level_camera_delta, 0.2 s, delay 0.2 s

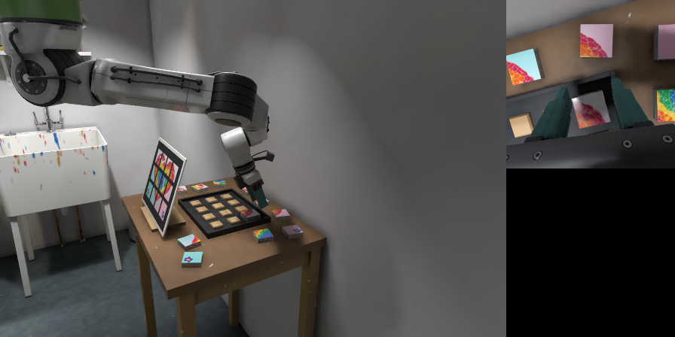R 24 456 1009, 35 93 16, 42 0 -91, 52. Base. Camera 525, 0 32 95, 100 -1 0

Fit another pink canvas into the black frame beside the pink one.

R563519513504521490511 B500500500
